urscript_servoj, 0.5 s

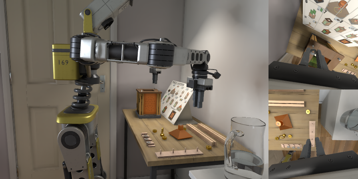R joints 86 26 -87 74 -94 90 25, 535 -138 1015, 0 0 -100, 38 -92 0, 16. L joints 82 71 -76 61 -95 94 10, 443 571 1040, 0 0 -100, 36 -93 0, 21. Torso joints 490. Base. Camera 219 -959 1199, 4 99 -14, 100 -4 2
servoj([1.4945, 0.4578, -1.5115, 1.2833, -1.6410, 1.5742, 0.4289]) # right
rq_move(219) # right
servoj([1.4263, 1.2382, -1.3337, 1.0566, -1.6591, 1.6370, 0.1747]) # left
rq_move(206) # left
set_torso([0.490])
set_base([0.000, 0.000, 0.0000])

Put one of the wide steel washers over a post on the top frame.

servoj([1.3825, 1.2361, -1.3407, 1.0528, -1.6480, 1.5878, 0.1741]) # left
rq_move(219) # left
set_base([0.000, 0.000, -0.0003])
